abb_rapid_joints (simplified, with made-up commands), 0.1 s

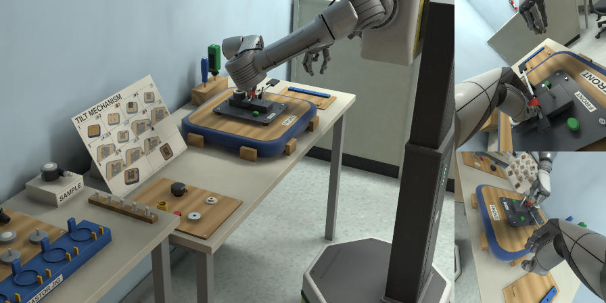R joints 5 72 -49 139 24 -45 34, 404 -258 180, 0 1 -100, 76 65 1, 26, tips 15 29 134, 26 72 136, 7 72 135, -11 43 71. L joints 51 31 -67 97 73 -53 -24, 572 -22 146, 0 0 -100, 0 100 0, 7, tips 16 -35 134, 17 -67 135, 7 -48 70, -11 -45 62. Torso joints 870. Base. Camera -458 1999 1116, 43 -77 -48, -87 -49 0
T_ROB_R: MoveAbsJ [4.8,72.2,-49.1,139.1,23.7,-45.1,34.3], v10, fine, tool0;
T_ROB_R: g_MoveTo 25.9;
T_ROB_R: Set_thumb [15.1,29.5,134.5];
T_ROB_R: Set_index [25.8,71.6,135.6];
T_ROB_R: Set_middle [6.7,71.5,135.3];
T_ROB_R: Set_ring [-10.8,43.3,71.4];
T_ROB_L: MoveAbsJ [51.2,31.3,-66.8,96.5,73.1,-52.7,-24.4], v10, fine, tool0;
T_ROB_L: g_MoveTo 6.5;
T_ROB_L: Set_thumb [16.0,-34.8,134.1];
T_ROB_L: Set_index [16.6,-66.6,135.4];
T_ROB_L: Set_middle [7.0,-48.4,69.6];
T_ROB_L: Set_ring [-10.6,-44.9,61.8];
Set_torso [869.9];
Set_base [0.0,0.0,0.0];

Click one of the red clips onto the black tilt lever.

T_ROB_R: g_MoveTo 26.5;
T_ROB_R: Set_thumb [15.4,28.9,133.9];
T_ROB_R: Set_index [25.8,71.7,135.7];
T_ROB_R: Set_middle [6.7,71.6,135.3];
T_ROB_R: Set_ring [-10.7,43.3,71.5];
T_ROB_L: MoveAbsJ [51.1,31.3,-66.8,96.6,72.6,-52.7,-23.7], v10, fine, tool0;
T_ROB_L: g_MoveTo 0.0;
T_ROB_L: Set_thumb [16.8,-42.1,132.1];
T_ROB_L: Set_index [17.5,-60.1,133.6];
T_ROB_L: Set_middle [6.9,-48.4,69.5];
T_ROB_L: Set_ring [-10.5,-44.8,62.2];
Set_base [0.1,0.1,0.0];
